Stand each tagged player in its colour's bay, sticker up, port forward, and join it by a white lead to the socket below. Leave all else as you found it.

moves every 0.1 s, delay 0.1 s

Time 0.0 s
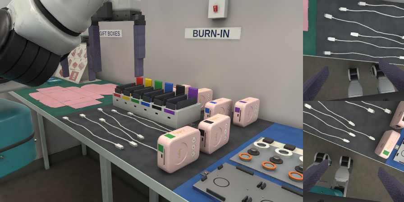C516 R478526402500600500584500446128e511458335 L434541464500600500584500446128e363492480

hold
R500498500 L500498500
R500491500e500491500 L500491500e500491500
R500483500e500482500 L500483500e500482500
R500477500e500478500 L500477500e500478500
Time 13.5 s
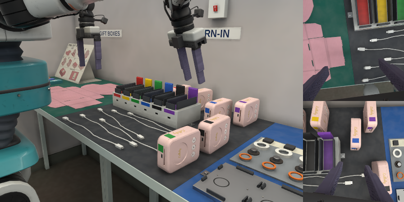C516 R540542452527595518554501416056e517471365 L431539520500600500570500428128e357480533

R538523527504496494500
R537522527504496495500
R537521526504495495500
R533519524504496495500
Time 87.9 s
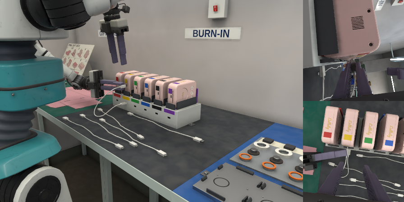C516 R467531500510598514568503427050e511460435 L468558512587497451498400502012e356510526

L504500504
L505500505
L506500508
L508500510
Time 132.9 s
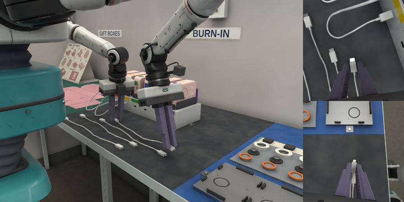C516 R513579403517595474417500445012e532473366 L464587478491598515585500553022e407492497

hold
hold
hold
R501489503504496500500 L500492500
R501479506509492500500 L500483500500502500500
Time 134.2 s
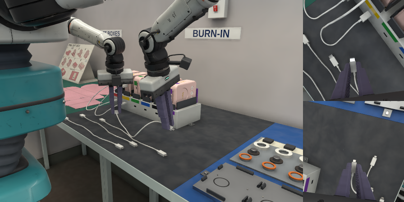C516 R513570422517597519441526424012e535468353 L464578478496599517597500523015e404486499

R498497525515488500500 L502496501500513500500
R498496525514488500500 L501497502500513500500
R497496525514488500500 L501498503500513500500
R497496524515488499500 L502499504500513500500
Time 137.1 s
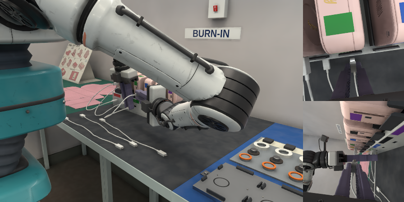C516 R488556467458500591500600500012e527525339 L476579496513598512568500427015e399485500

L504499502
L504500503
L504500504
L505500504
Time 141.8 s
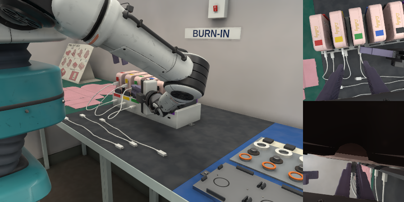C516 R482558501456499590499600500012e518523375 L468531498513598512568500426050e385464500

hold
hold
R507500505
R502500502
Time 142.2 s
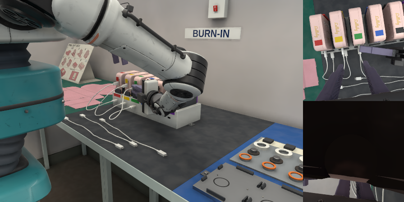C516 R482558501455499589499600501012e518522376 L468531498513598512568500426050e385464500

R500499501
R499499500500501500511
hold
hold
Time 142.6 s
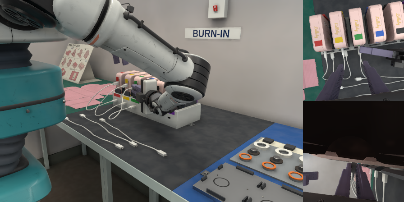C516 R482558501458500591500600500012e518523374 L469532499513598512568500426050e386464500

hold
R500501499
R500501499
hold
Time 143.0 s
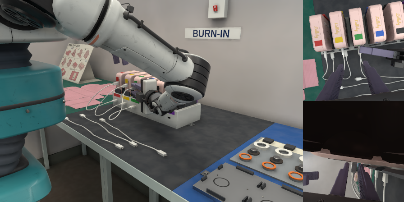C516 R481558501458500591500600500023e518523374 L469532499513598512568500426050e386464500

hold
R506500487 L498501497500494500472
R512501474500501500496 L495503494500488500500
R516502467497502500500 L494504491500484500500
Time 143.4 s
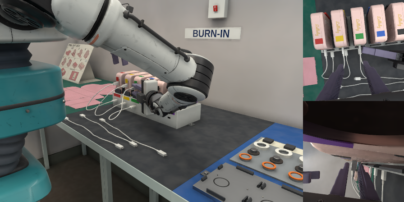C516 R483558497458500591500600500023e520523372 L468532498512598512572500431050e386464500

R514503466494502501500 L493505491500482500500
R512505471489504501500 L493506491500481500500
R509508475485506501500 L493505490500481500500
R507508477483506501500 L493505489500481500500e504495498
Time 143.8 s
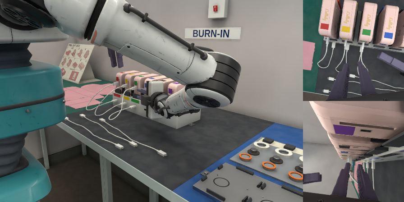C516 R489560483463511592498599487019e527521356 L465534494508598516588500453022e386464500

R506508478483506502500 L492505490500481500500e504493497
R506507478483507502500 L492505490499481500500e504497498
R506509478483507502500 L493505490499481500500
R506508478483507501500e500502484 L493506490500481500500
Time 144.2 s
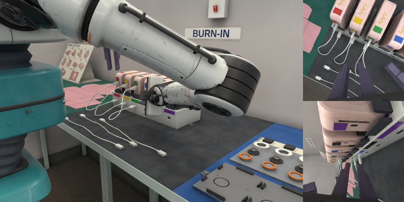C516 R491563475471531590494594466019e529521344 L462536490504598517597500477022e387462499

R506508478483508501500e501498489 L492506490500481501500
R507508479483508501500e502496493 L492505490500481500500
R507508479483508502500 L493505490500481500500
R506507479483509502500 L493505490500481500500
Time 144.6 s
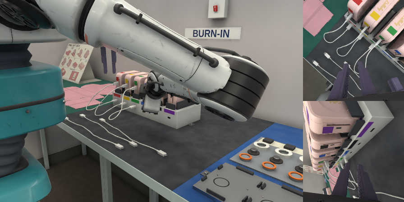C516 R495567464482556581485580442019e530521338 L458539485499598518600500509022e389461499

R507507478484510501500 L493505489500481500500
R506507478484509500500 L492505489500481500500
R506507478484509500500 L492505489499481500500
R506506478484510500500 L493506490499481500500
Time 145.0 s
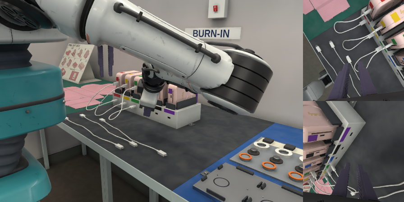C516 R497570454491574567475564427019e531519339 L455541480493598516593500537022e391461498

R506507478484511500500 L493506490500482500500
R506506478484511500500 L493505490500483500500e504497498
R506506477484511500500 L495504492500486500500
R506505477485511499500 L498502496500492500500
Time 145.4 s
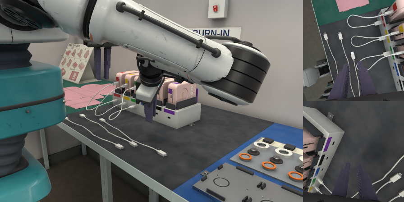C516 R500572444501587549461545419019e532516343 L452544476489598514579500561022e393461498

R506505476485511498500 L499501498
R506505476485511498500
R507505476485511498500
R507505475485511497500
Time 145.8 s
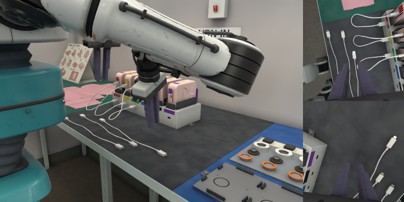C516 R503575434509596527448528419019e532514349 L452544475489598513577500564022e393461498

R506504475485511497500
R506504474485511497500
R506504474485511497500
R506503473485511496500e499494513
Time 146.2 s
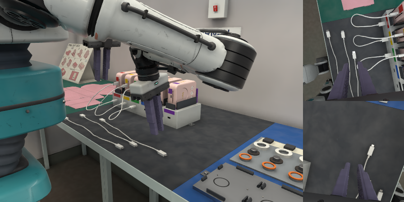C516 R505576422516599503436513424019e531513354 L452544475489598513577500564022e393461498

R506503473485511496500e502487513
R505502476487510497500e502484513
R504502480489508497500e502487509
R502501488494504498500e501492505 L500499500
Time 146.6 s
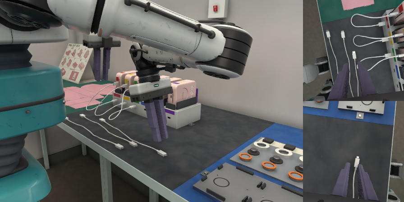C516 R508577411519596480425501434019e532509359 L452544475489598513577500564022e393461498

hold
R500500500
hold
R500502500
R499509500499501500500e500498502
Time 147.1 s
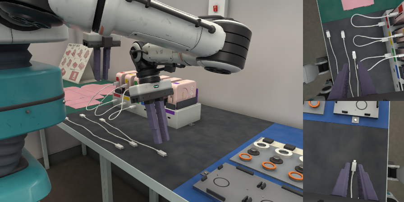C516 R508578409520595476424500436019e532507361 L452544475489598513577500564022e393461498

R499516499e500497503
R499518500500501501500e499500503
R499516499
R500511499
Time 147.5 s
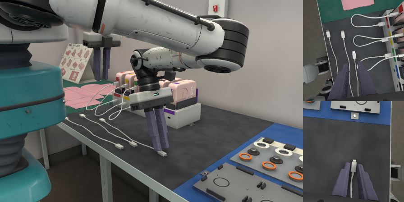C516 R508584409519595475423499437019e532507362 L452544475489598513577500564022e393461498

R500507500
hold
R500501500
R500501500500500500481
hold
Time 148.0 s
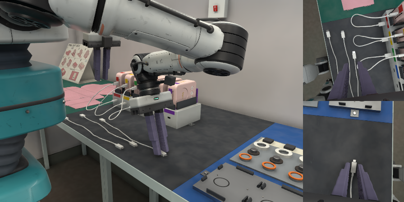C516 R508587409519595475423499437019e531508362 L452544475489598513577500564022e393461498

hold
hold
hold
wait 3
R504490495 L507509493
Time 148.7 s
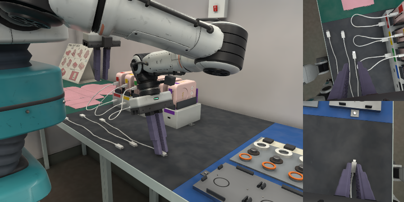C516 R508587409519595475422499437012e531508362 L452544475489598513577500564022e393461498

R509479490 L515519484
R516476483 L520527478
R521481475500499500500 L522530476
R525488471 L523532475
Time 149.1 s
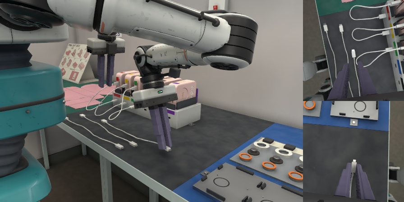C516 R511580405519595476423499437012e534504356 L457551469489598513577500564022e402464496

R527495470 L522534476
R525499472 L518538480
R521500476 L514540485e525521489
R513500486 L508536491
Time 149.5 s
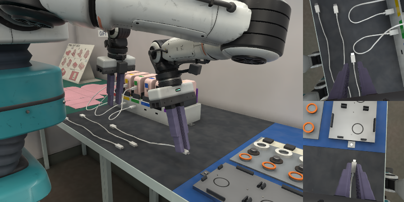C516 R521577394519595476423500436012e537500340 L465564460488598513577501564022e417473491

R504500495 L504529496
L501517499
R500500500500500499500 L500505500
hold
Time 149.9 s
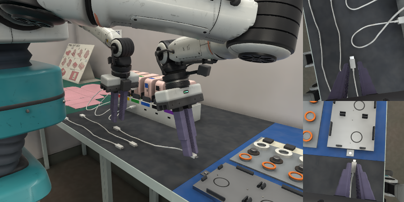C516 R526577388519595476423499436012e537499335 L468579457488598513577500564022e423479489

hold
L498508500
L497516500500501500500
L498518500
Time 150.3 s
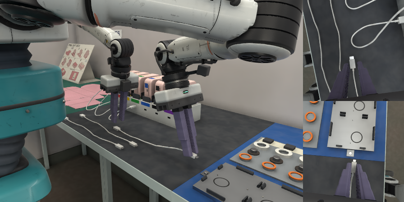C516 R526577388520595476423500436012e537499335 L468580457489598513577500564022e422480489

L500515500500501500500
L500511500
L500507500
hold
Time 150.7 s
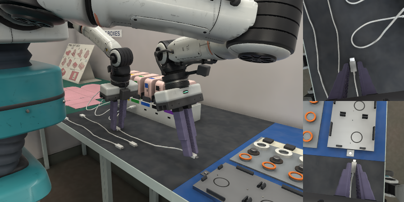C516 R526577388520595476423500436012e537499335 L468587457489598514578500563022e423484488

hold
L500501500500500500478
hold
hold
hold
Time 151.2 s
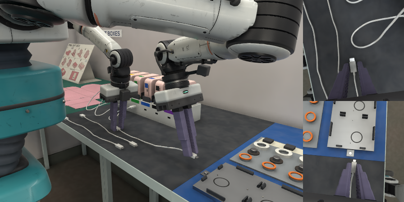C516 R526577388520595476423500436012e537499335 L468587457489598514578500563022e424484488

hold
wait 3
R500490503504496500500 L499491500500501500500
R501481506509493499500 L499481500500503500500
R501482512512492498500 L500480500500508500500
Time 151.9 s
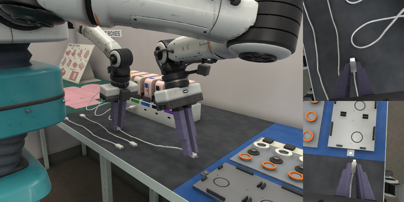C516 R526575389521596479425501434012e537498334 L468586457489598514578500563015e423484488

R500487518513490497500 L501487500500512500500
R501493523514489497500 L501493500500514500500
R501497526515490497500 L501494500500514500500
R500498527515490498500 L501495500500514500500
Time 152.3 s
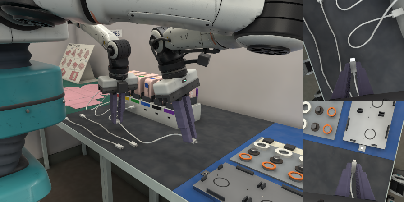C516 R526569396526597501436518426012e537495327 L468580457492598515587500549015e422479489

R499498528515489498500 L501495501500514500500
R499497528515489497500 L501495502500514500500
R499497528515490497500 L502496502500514500500
R499497529515490498500 L503497503500514501500
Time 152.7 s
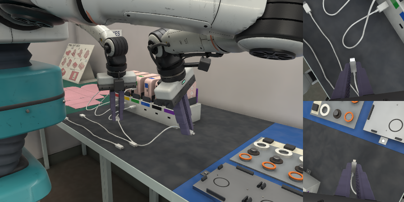C516 R526568408528592526449538423012e536496322 L468577457495598517596500529015e421477490

R498497528514489498500 L504498505500514501500e499495500
R498496528515489498500 L505499508500514500500e497495501
R497496528515490499500 L506500509500514499500
R496495527515490499500 L507500510500514500500
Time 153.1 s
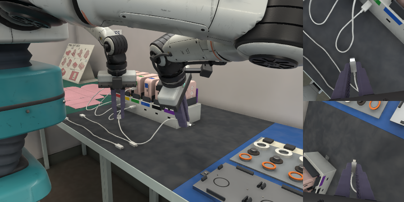C516 R525567419525585547461553425012e534499318 L470576459498598518599501511015e420476490

R495495525515489498500e497502493 L508501512500514500500
R493495523515489499500 L508502512500514500500
R491495522514489500500 L508503512500514500500
R489495520514489500500 L508502512500514500500
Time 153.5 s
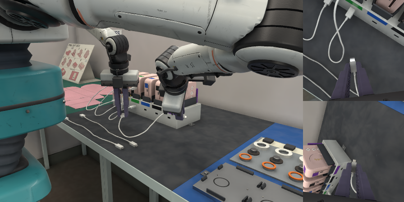C516 R523565432516569570475572435012e533500315 L473577464502598517599500486015e418475491

R487495519515489499500 L509501512500514500500
R485495517515489500500e493518494 L509501512500514500500
R484494515514488500500e492520494 L509502512500514499500
R485494514514488500500e492520496 L508502511500515499500
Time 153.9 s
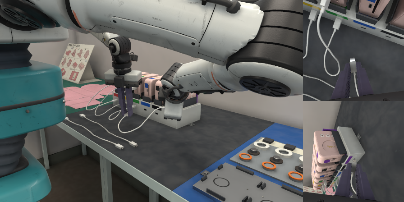C516 R517562441504552585486585449012e531506313 L477578470506599516594500466015e416476493

R484494514514488500500 L508502511501515500500
R484495513514488500500 L509502512501514500500
R485495512514489500500 L508502512500514500500
R484494512514489500500 L508502512500514500500
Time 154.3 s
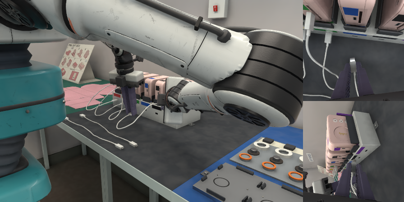C516 R511560446487534593494594466012e528513313 L481578475510598515584500445015e414477494

R484494512514488500500e501509516 L508501511500513500500
R485495511514488500500e504505521 L509501511500512500500
R486495511513488500500e504504523 L511501512500509500500
R486495509511489500500e504504523 L511501511500505500500
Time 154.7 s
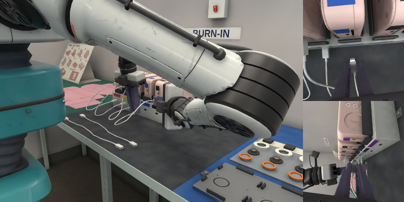C516 R505558451472516595499599483012e528518319 L484579479512598513573500431015e413479494

R488496507509491500500e503502520 L509500509
R493497504506495500500e502501512 L505500505
hold
hold
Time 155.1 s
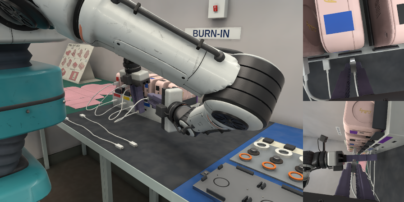C516 R499556455458501591500600499012e529520328 L488579484513598512568500427015e415480494

hold
L501500502
L502499503
L503499503
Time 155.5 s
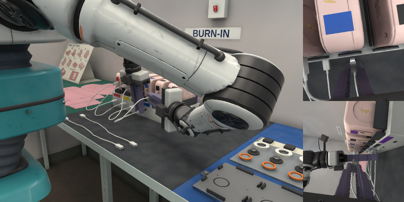C516 R499556455458500591500600500012e530520328 L488579484513598512568500427015e415480494

L504500503
L505500504
L506500505
L507500507500500499500
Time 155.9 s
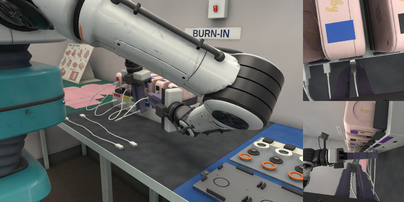C516 R499556455458500591500600500012e530520328 L490579485512599512568500427015e415481493

L509500509
L510500510
L510500510
hold
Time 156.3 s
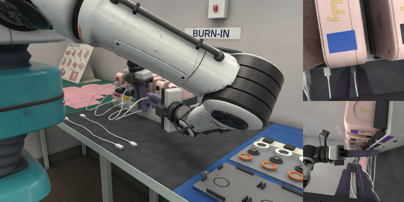C516 R499556455458500591500600500012e530520328 L491579486511599510568500427015e416482493

hold
hold
L506501506
L502501502
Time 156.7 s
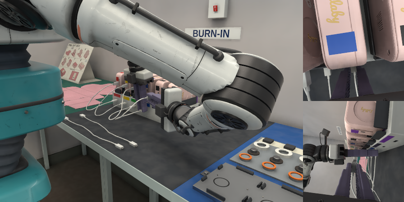C516 R499556454458500591500600500012e529520328 L491579486511599510568500427015e417482492

L501501500
L500500500501500499511
L500500499
hold
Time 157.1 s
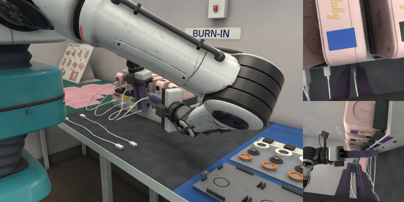C516 R499556455458500591500600500012e530520328 L491579486513598512568500427015e416481493

hold
L500500500
hold
L500498500500500500524
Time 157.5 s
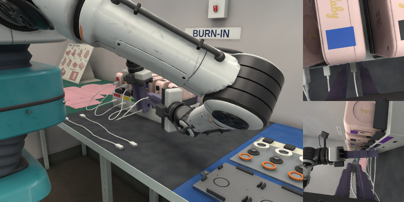C516 R499556455458500591500600500012e530520328 L491579486513598512568500427026e416481493

L498485499
R499500502 L497470498e493481502
R493501514e500502514 L494458498e489474503
R487503529e501503529 L492452498e486472502
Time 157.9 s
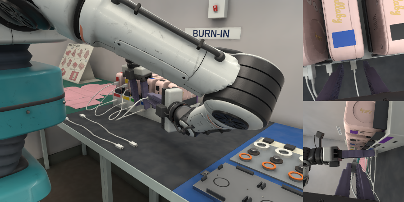C516 R499556455458500591500600500012e530520328 L490573485513598512568500427050e414477494

R481504540e500504540 L492450498e485473501
R479505545499501500500e497503546 L492450499e485475500
R484504546e494502547 L489450501e483476500
R491503544e491502543 L486452502e481478500
